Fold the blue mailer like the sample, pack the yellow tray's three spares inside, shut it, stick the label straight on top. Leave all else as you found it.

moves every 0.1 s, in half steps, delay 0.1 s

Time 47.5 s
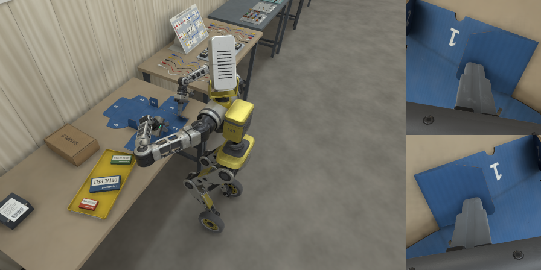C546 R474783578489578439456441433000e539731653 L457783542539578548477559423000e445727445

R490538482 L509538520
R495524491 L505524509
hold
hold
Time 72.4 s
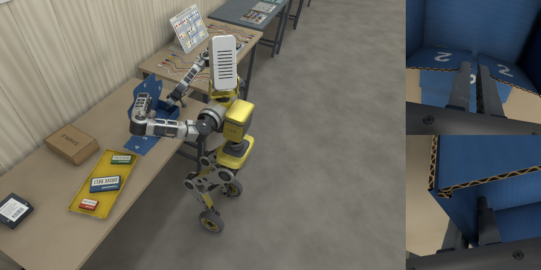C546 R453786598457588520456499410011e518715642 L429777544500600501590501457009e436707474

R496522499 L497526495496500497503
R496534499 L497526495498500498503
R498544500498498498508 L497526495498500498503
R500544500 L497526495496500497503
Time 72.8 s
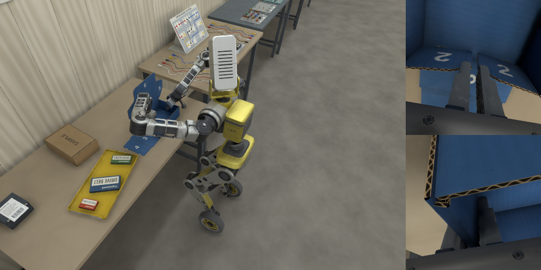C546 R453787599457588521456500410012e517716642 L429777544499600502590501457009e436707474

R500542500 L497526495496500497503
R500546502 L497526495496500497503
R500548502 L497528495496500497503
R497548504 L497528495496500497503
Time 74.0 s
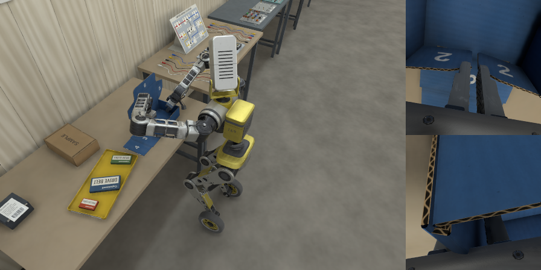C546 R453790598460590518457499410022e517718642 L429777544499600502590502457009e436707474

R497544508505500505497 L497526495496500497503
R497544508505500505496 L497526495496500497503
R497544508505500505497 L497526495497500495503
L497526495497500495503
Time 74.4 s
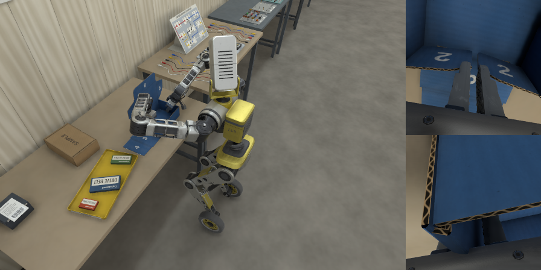C546 R453791598459590517457498410016e517718642 L429777544499600502590502457009e436707474

R497544508507500505497 L497528495496500497503
L497528495496500497503
R495544507505500505500 L497526495496500497503
L497526495496500497503
L497528495496500497503
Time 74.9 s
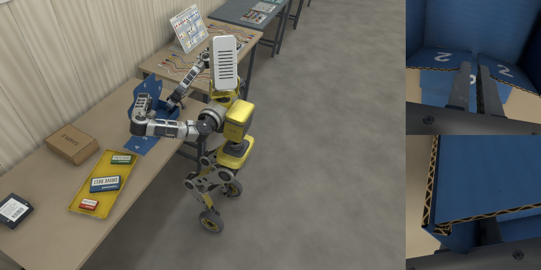C546 R453791598460590518457499410014e517718642 L429777544499600502590502457009e436708474

L497528495496500497503
R495546507 L497528495496500497503
R495548507 L497526495494500497503
R497550508 L497526495494500497503
L497528495496500497503
L497528495496500497503
L497528495497500495503
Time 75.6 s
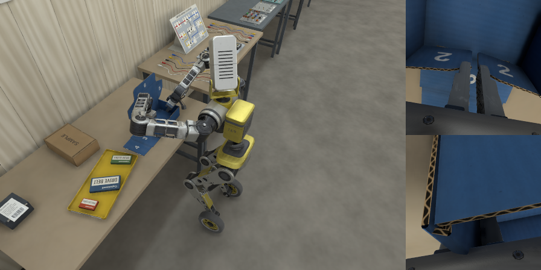C546 R453791598460590518457499410014e517718642 L429777544498600502590502456009e436707474

L497528495497500495503
L497528495496500497503
L497528495496500497503
L497528495496500497503
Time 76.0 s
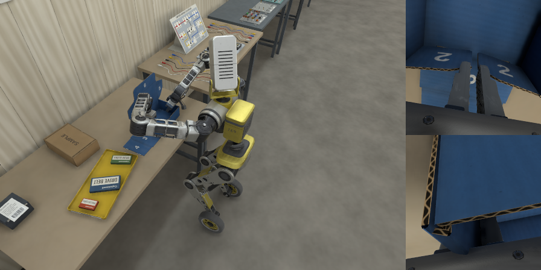C546 R453791598460590518457499410014e517718642 L429777544499600502590502456009e436708474

L497528495496500497503
L497528495496500497503
L497528495496500497503
L497526495496500497503
L497526495497500495503
L497528495497500495503
L497528495496500497503
L497528495494500497503
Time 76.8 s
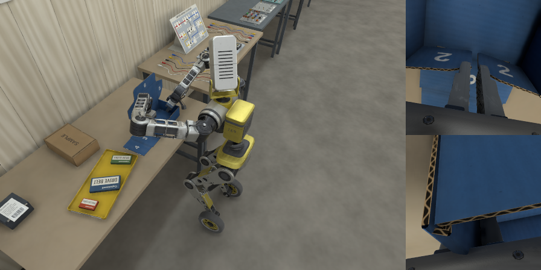C546 R453791598460590518457499410014e517718642 L429777544499600502590502456010e436708473

L497528495494500497503
L497528495496500497503
R497540508 L497528495496500497503
R495520505 L497528495496500497503
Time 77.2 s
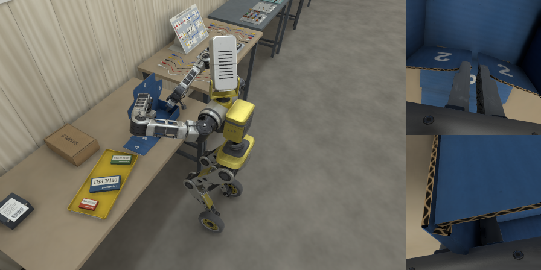C546 R453791598460590518457499410014e517718642 L429777544499600502590502456009e436708474

R495498503 L497526495496500497503
R493478503 L497526493496500497503
R494472501503500507503 L497526493496500497503
R494486499 L497526493498500498503
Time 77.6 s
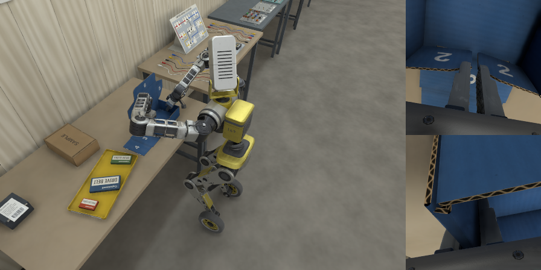C546 R453788598460589519457500410013e517717642 L429777544499600501590501456009e436708473

L497526495498500498503
R496506499 L497526495496500499503
L497526495496500499503
L497526495498500498503
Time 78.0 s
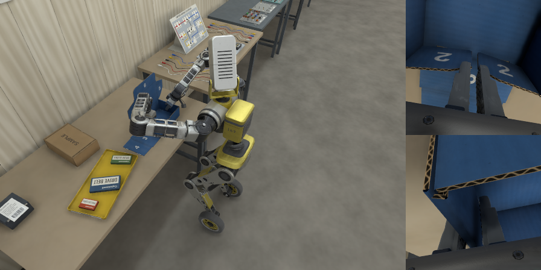C546 R453786598458588520457500410016e517716642 L429777544499600501590501456009e436708474

R500504502500500500494 L497526495498500498503
L497526495496500499503
L497526495496500499503
R498504498500500500497 L497526495498500498503
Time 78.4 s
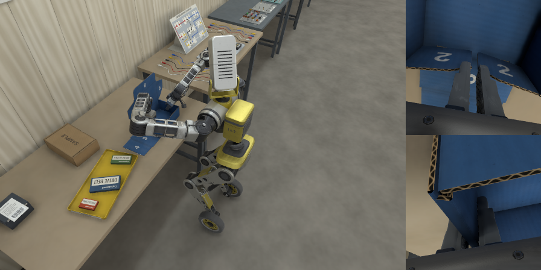C546 R453786599458588520457500410011e517716642 L429777544499600501590501456009e436708474

L497526495498500498503
R496504497500500500495 L497526495498500500503
L497526495496500499503
L497526495496500497503
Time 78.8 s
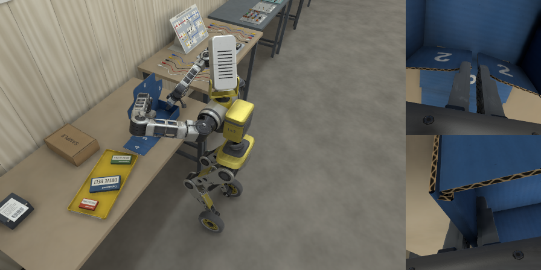C546 R453786599458588521456500410009e517716642 L429777544499600502590501456009e436708473

L497526495498500498503
R496500497 L497526495498500500503
R496496497 L497526495498500500503e499502506
L497526495496500497503
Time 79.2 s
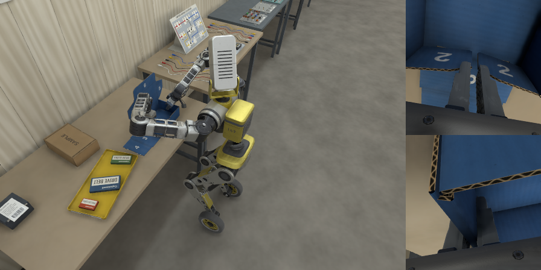C546 R453786599458588521456500410009e517716642 L429777544499600501590501456009e436708473

R496496497 L499526496496500497503
L499526496498500500503
L499526496498500500503
L497526493496500497503
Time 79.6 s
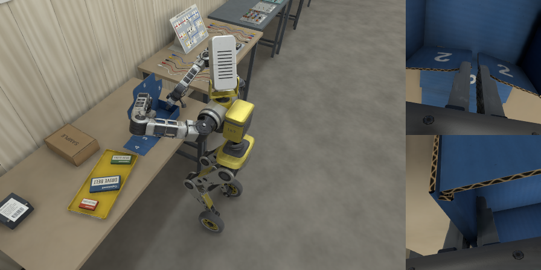C546 R453786599458588521456501410009e517715642 L429777544499600502590502456009e437707474

R496500497 L497526493496500497503
L497526495496500497503
L499526496498500498503
L499526496498500500503
L497526493496500499503
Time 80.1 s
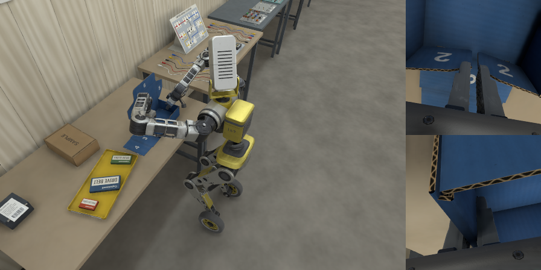C546 R453786599458588521456501410009e517715642 L429777544500600502590501456009e437707474

L497526493496500497503
L497526493496500497503
R496502497498500500508 L497526493498500498503
R496516497e498504500 L497526493498500500503
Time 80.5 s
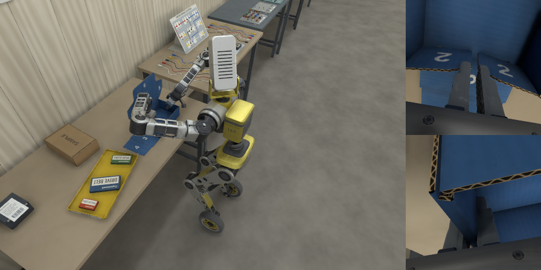C546 R453786599458588521456501410009e517715642 L429777544500600501590501456009e437707474

R496530497e496510499 L497526493496500499503
R498536498e498516502 L497526493496500497503
R500542498498500500508e498520502 L497526493496500497503
R500544500 L497526493496500497503
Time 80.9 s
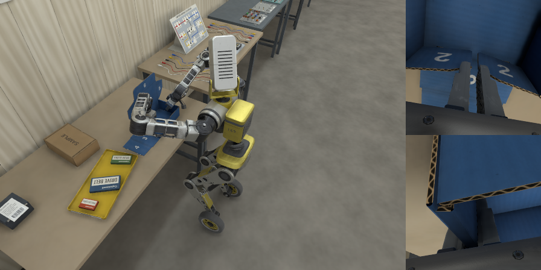C546 R453788599457588521456500410010e517716642 L429777545499600502590502456010e437707474

R500542500498498498500 L497526493496500497503
R500544502 L497528493496500497503
R498546502 L497528493496500497503
R498546502 L497526493496500497503
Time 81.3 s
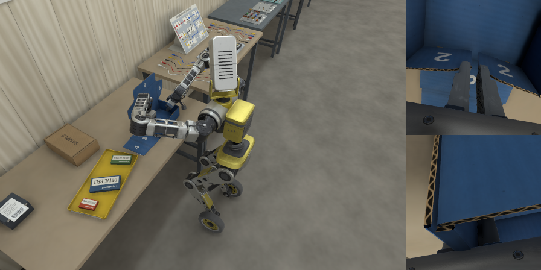C546 R453790599458589520456500410010e516717642 L429777544499600502590502456010e437707474

L497526493496500497503
L497526493494500497503
R497544504502500502510 L497526493495500495503
R497544504502500502503 L497526495497500495503
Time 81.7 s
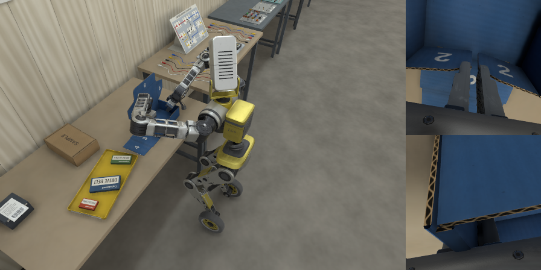C546 R453790598459589520456500410010e516717642 L429777544498600502590502456010e437707474

R497544504501500504497 L497528493496500497503
R497542506503500505500 L497528493496500497503
L497526493496500497503
L497526493496500497503
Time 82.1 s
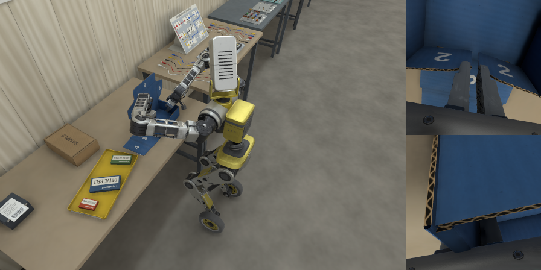C546 R453791598459590518457498410013e517718642 L429777544499600502590502456010e437707474

L497526493494500497503
L497526493494500497503
R497542508505500505497 L497528495496500497503
L497528495496500497503
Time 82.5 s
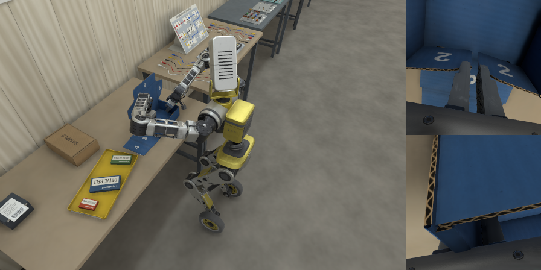C546 R453791598459590517457498410016e517718642 L429777544498600502590502456010e437707474

L497526495497498495503
L497526493497498495503
L497526493496500497503
L497526493496500497503
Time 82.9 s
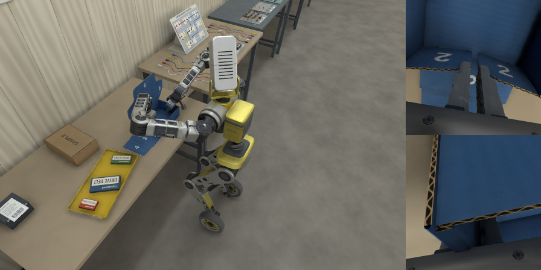C546 R453791598459590518457498410014e517718642 L429777544499600502590502457009e436707474

L497522493496500497503
R497538508 L496496489496500497503
R497532506 L492466483494502497503
R497526506 L489452478496514497496
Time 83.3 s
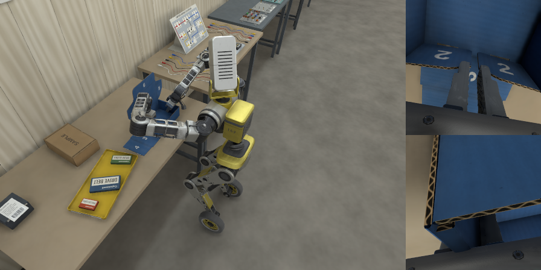C546 R453791598460590518457498410013e517717642 L428776543499600501590501456012e437707473

R495522505 L486454472500528500488
R495522505 L484474459500544500500
R495520505 L481488453500558500500e510500457
L479494448498564498500
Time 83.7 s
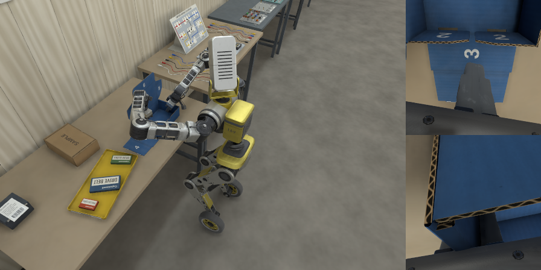C546 R453790598459589518457499410014e517717642 L426767535500600501576501435000e439705466

L480496446498564498500
R497522504 L478502446500564500500
L476510446500564500500
L470528443502564500500
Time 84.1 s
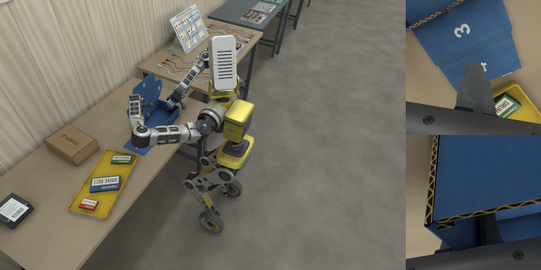C546 R453790598459589518457499410013e517717642 L421766524500600501537501407000e442707456

L464546442504564501500
L460554440504564501500
L460554442502566498500e517524464
L462554442502566498500e517518470
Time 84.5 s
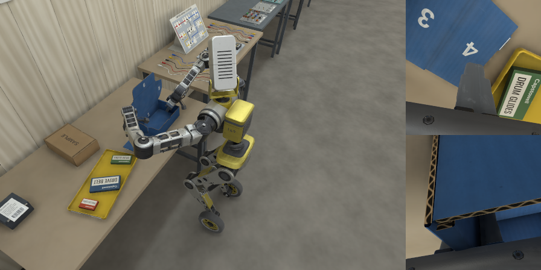C546 R453790598458589518457499410013e517717642 L414775511501600503490503401000e445714446

L464550446504560501500
L477532466502538500500
hold
hold
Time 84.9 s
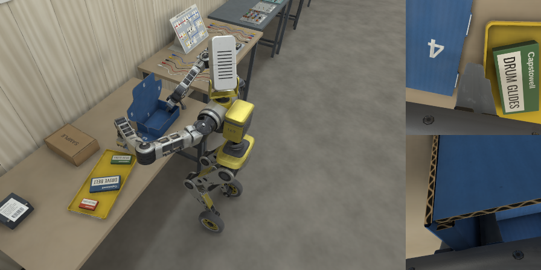C546 R453790598458589518457499410013e517717642 L408784501503600505457505410000e448718441

hold
hold
hold
L499532504495500503500
L499560506491500505500
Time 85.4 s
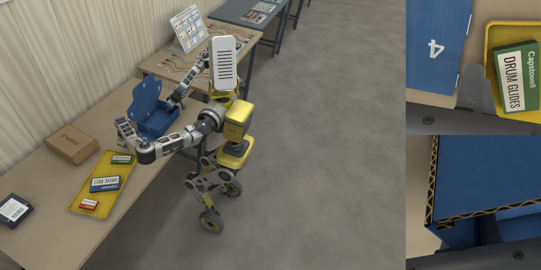C546 R453790598458589518457499410013e517717642 L408784502502600504457505410000e448718441

L499556506
L499532504498500502500
L501514506
L503506509
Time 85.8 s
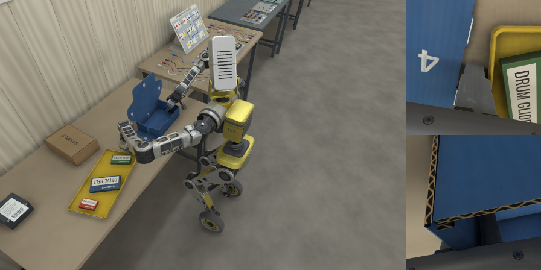C546 R453790598458589518457499410013e517717642 L409793503500600500457500410000e446720444

L504504513
L506504513500500498500
hold
L501504506
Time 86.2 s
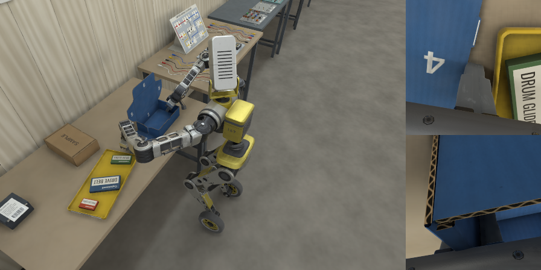C546 R453790598458589518457499410013e517717642 L409793504500600500457500410000e445720445

L501498506
L501492506
L503482507
L503476509
L504470511
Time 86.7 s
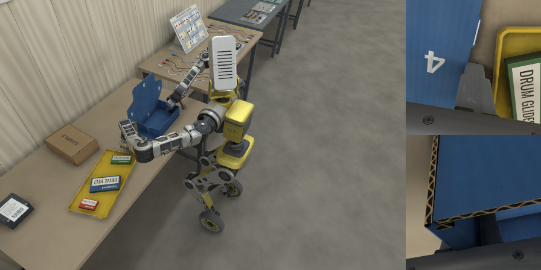C546 R453790598458589518457499410013e517717642 L409791504500600499457499410000e445719445

L504468513
L506466517
L507466521
L509470524
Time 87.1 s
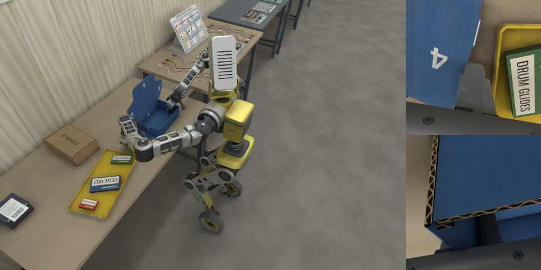C546 R453790598458589518457499410013e517717642 L410785506500600499457499410000e445718445

L511476524e497484510
L507486519
hold
hold
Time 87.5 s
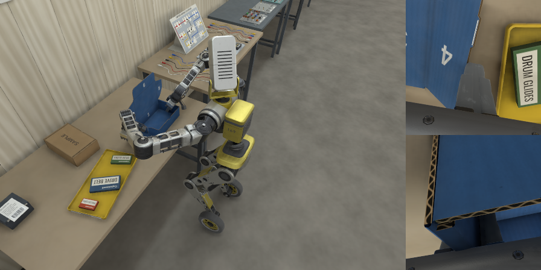C546 R453790598458589518457499410013e517717642 L412779509500600499457499410000e445715446

hold
L490522482507500497500
L481544463511500494500
L483564467511500494500
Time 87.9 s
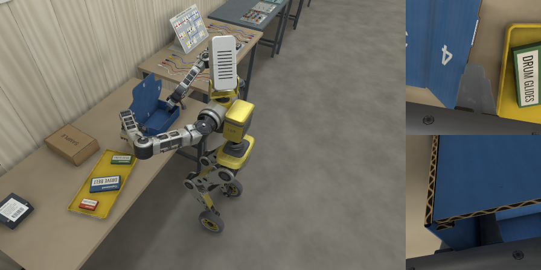C546 R453790598458589518457499410014e517717642 L411781508500600501456501410000e445716445

L490568484509500495500
L498544500
L501514508504500499500
L502490510507500497500
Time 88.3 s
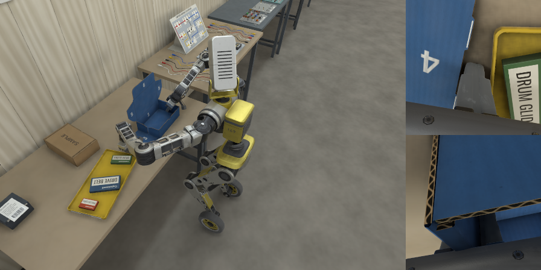C546 R453790598458589518457499410013e517717642 L409792503504600507457508410000e447721442

L503478509513500494500
L502468510520500491500
L506464515526500488500
L509462522530500486500
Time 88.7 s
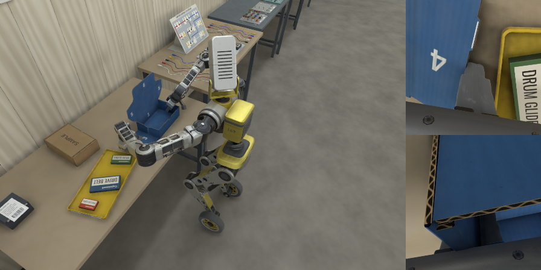C546 R453790598458589518457499410013e517717642 L410788506508598517457519412000e448721440

L512464528532500487500
L515470535532500491500
L518476541529500496500
L525484550519502505500
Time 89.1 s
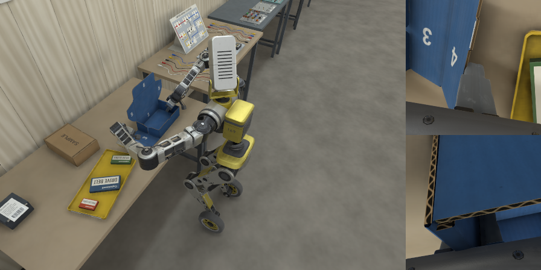C546 R453790598458589518457499410013e517717642 L412780511516591539460542419000e451722436

L530490559508502515500e500490502
L531482563503500523500
L534470568502498527500
L535464566504498529500
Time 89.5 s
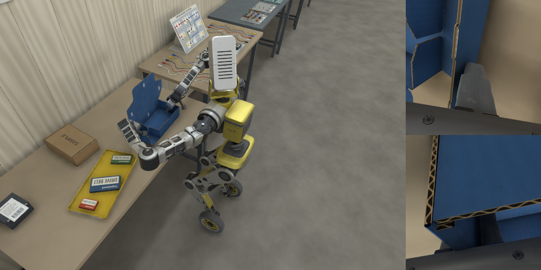C546 R453790598458589518457499410014e517717642 L418776522508588547455545423000e452721436

L534464568506498527500
L534472568503498523500
L533482566499498520500
L525494552500498516500
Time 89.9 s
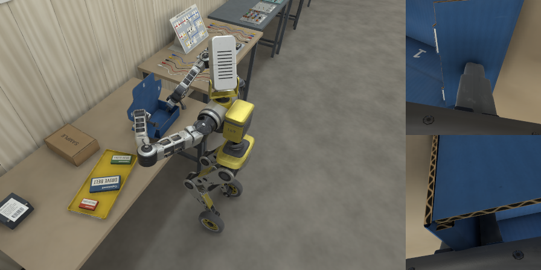C546 R453790598458589518457499410013e517717642 L426769536489586549448537423000e449717440

L512502530501498510510e486486524
L499508508499498504508
L489512492500500502540
L484514484500500502540
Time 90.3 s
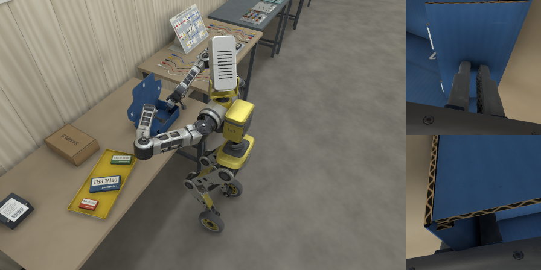C546 R453790598458589518457499410013e517717642 L430768544480585548446532422006e445715445

L484514485500500502540
L491508493498500500524
hold
hold
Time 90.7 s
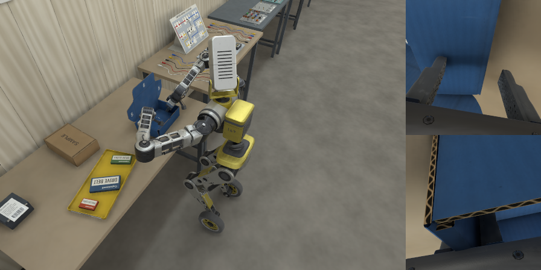C546 R453790598458589518457499410013e517717642 L427770541480585548446531422066e447716443

hold
hold
L504518517502500500500
L507534531502498502500
L507540535495494507500
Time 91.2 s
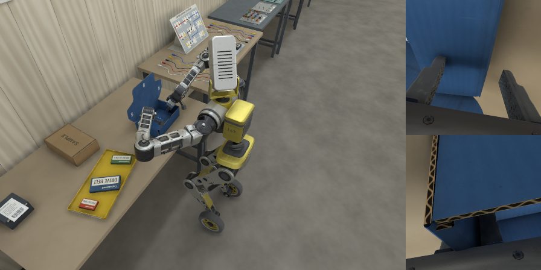C546 R453790598458589518457499410013e517717642 L428772543479585549446532422066e446716444

L501538533488490512500
L495538518482488515500
L492538501480488515491
L491536491480488511500
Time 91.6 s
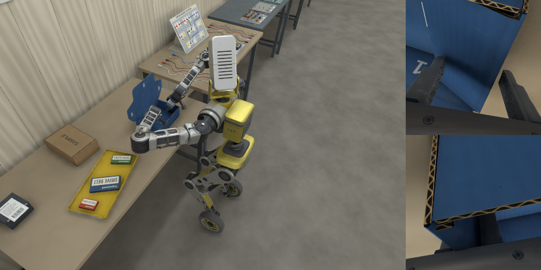C546 R453790598458589518457499410013e517717642 L428780548468587538449519416066e440716455

L492534487483490508484
L492528485485492506500e493496523
L492520483487492506484
L494512487489494504500
